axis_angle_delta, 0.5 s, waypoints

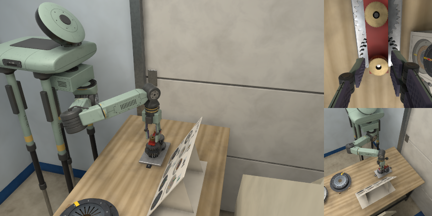R 641 -60 136, -1 -1 -100, 100 4 -1, 40. Base. Camera 1111 -1110 925, -32 82 -48, 93 36 -2

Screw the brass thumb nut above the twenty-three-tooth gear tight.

position: 0.1 0.0 0.0; rotation: 0.00 0.00 -1.00 62.5; gripper: 2.4
base: 0.0 0.0 0.0
